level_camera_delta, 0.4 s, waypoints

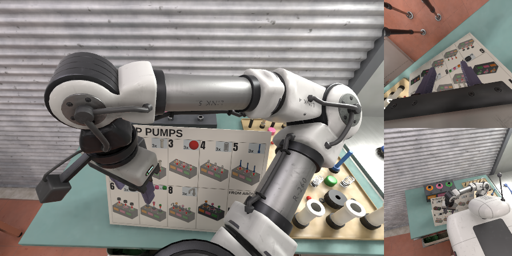R -112 328 169, 0 100 1, -90 -1 43, 58. Base. Camera 566, 0 69 72, 100 0 0

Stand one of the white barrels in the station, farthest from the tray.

R656497516499526499500 B500500500
